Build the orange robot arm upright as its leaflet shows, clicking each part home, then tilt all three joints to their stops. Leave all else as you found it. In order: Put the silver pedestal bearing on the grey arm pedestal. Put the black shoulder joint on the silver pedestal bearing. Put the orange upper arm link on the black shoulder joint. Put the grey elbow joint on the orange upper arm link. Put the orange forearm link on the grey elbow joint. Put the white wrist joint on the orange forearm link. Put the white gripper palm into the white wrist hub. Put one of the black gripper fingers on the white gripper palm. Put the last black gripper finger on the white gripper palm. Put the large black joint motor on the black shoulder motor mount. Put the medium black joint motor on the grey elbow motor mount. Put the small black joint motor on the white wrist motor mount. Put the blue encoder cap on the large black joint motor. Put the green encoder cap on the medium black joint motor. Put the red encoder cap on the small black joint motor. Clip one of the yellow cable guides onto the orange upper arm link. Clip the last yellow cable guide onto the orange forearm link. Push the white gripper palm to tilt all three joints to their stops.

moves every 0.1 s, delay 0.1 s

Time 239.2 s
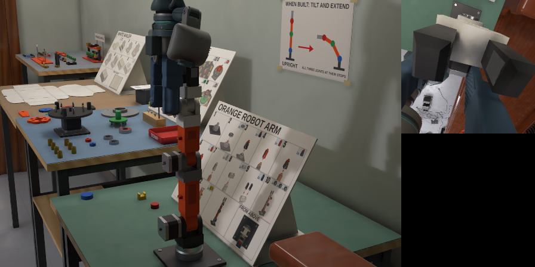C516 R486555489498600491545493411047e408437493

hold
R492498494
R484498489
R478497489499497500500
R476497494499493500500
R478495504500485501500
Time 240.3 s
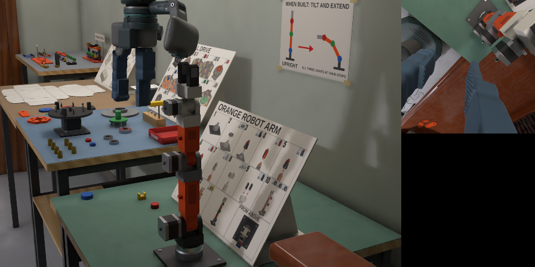C516 R471552494499600490583496445047e398428495

R484494523502467503500
R484494522502467503500
R485495522501467503500
R485496522501467503500
R485498523501467503500
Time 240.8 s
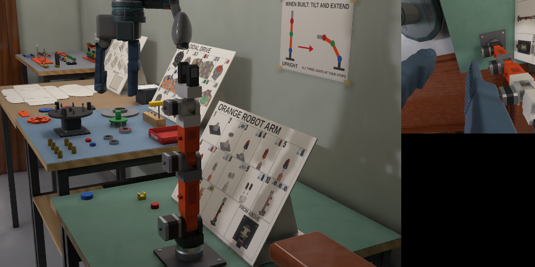C516 R464550505499600491600502504047e393425500

R484499523501467504500
R484501523501467503500
R485502522502467503500
R484504521502467503500
R485505522502467503500
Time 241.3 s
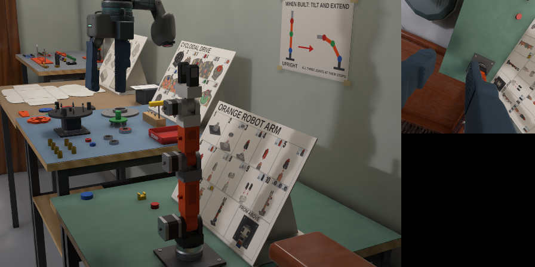C516 R456550517498600492579507561047e389423505

R484507522502467503500
R485509522501467503500
R484511522501467503500
R484513522502467503500
R485515522502467503500
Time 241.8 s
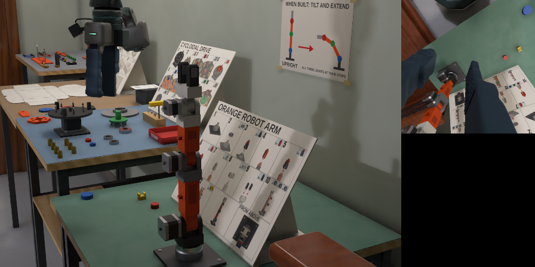C516 R449556529497600492528509596047e388423511

R485517522502467503500
R485519522502467503500
R485520521502467503500
R485522521502467502500
R485523522502467502500
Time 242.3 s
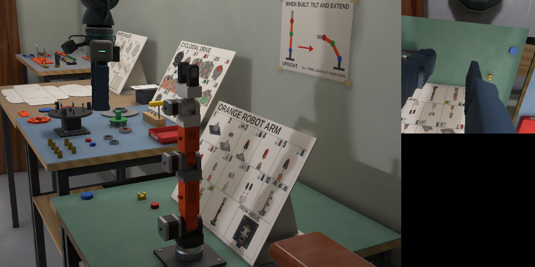C516 R441566541496600493467506594047e390427519

R484525522502467502500
R485527521502467503500
R485529521502467503500
R485530521502467502500
R485531521502467502500
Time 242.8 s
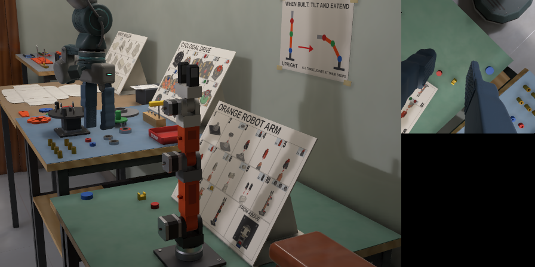C516 R434581553496600493418501557047e394435530

R485532521503467502500
R485534522503467502500
R485535521502467502500
R485536521502467502500
R486536521503467502500
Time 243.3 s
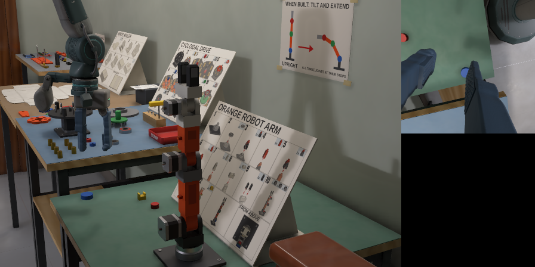C516 R426600565496600493400496499047e398447543

R486537520503467502500
R486536520502469502500
R487532517502472502500
R489526514502477501500
R492518510502483501500
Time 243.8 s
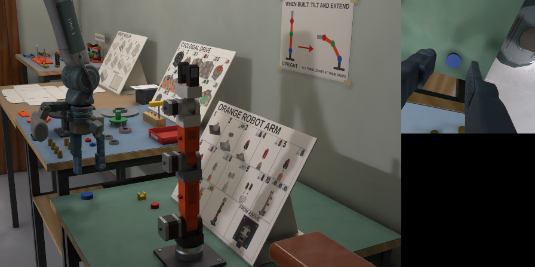C516 R420619576495600494417492445047e399464556

R495512506502488501500
R498506503501494500500
hold
hold
hold
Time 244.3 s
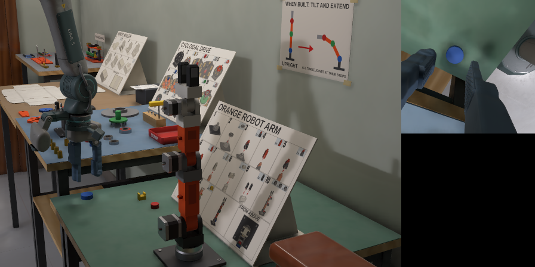C516 R418624579495600494426493433047e399470560

hold
hold
R500498498
R501498497
hold
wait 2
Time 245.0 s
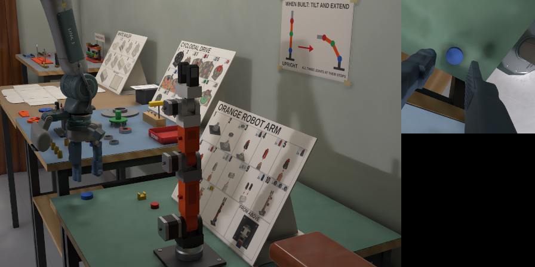C516 R418624578495600495426493434047e399470559

R499508500
R499518500501500500500
R500523500
R500522500
R500518500
R500513500
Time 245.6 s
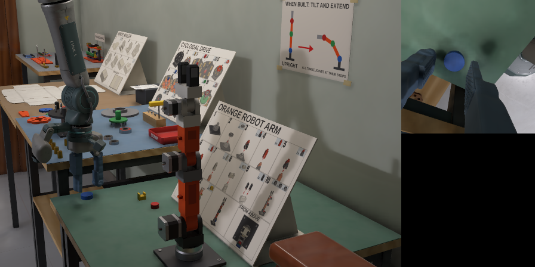C516 R418634579495600495426493434047e402480562

R500509499
R500507499
R500504499
hold
hold
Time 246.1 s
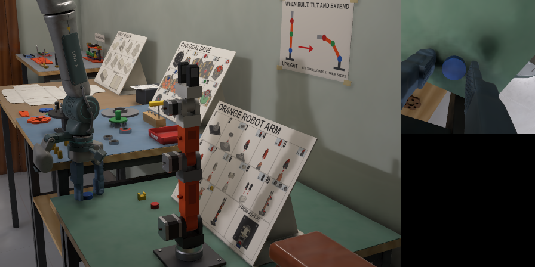C516 R419639579495600495426493434047e402483563

hold
R500499499500499500460
R500499499500499500460
R500499499500500500460
R499499499501500500490
R499498499501500500490
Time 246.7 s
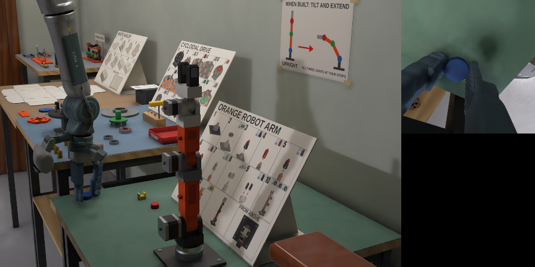C516 R419639579495600495426493433032e402483563

R499498499500500500490
R500499500
hold
hold
hold
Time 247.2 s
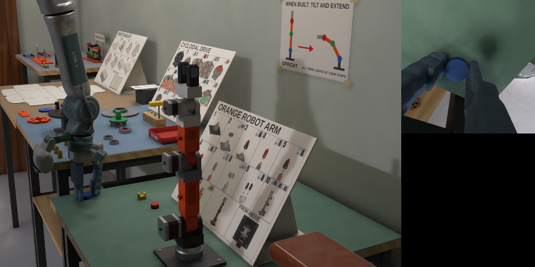C516 R419639579495600495426493433032e402483563

hold
R498490496500501501500
R496483490499503502500
R489483476497508506500
R481488463494512511500
R475489456493516515500
R469488454493519517500
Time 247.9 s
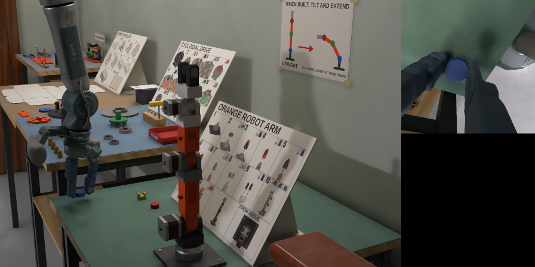C516 R414633570486599492420484442032e405477558

R464486456494521518500
R461483460495522520500
R460479466496524522500
R461477473498526522500
R466476483501527522500
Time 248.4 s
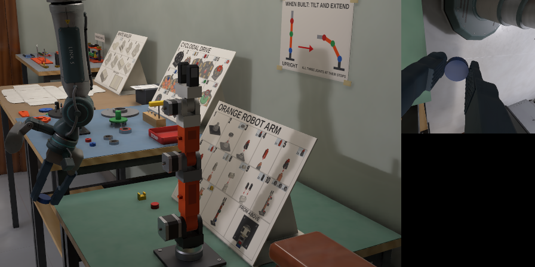C516 R395625549451587495416451478032e415475544

R472475491503528521500
R481476499505529519500
R490477504507529518500
R501479508509530516500
R511481510509531513500
